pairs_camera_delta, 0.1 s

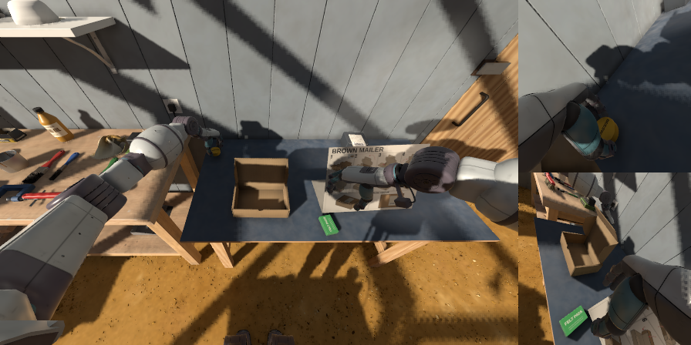R 300 86 608, 1 66 75, -66 -56 50, 78, tips 21 9 153, 30 107 155, 6 107 154. L -252 -132 997, 0 66 75, -49 66 -57, 50, tips 21 -20 153, 31 -90 155, 6 -91 155. Base. Head 0 49. Camera 1517, 0 -66 -75

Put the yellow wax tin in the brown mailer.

R: position x=+0 y=+0 z=+0 grip=-1 thumb thumb_x=+0 thumb_y=+0 thumb_z=+0 index index_x=+0 index_y=+0 index_z=+0 middle middle_x=+0 middle_y=+0 middle_z=+0 | L: position x=+0 y=-22 z=-25 rotation rx=-0.1 ry=+0.0 rz=+0.0 grip=-15 thumb thumb_x=+1 thumb_y=-17 thumb_z=-2 index index_x=-1 index_y=+11 index_z=-2 middle middle_x=+0 middle_y=+6 middle_z=-1 | head pan=+0.1 tilt=-0.1
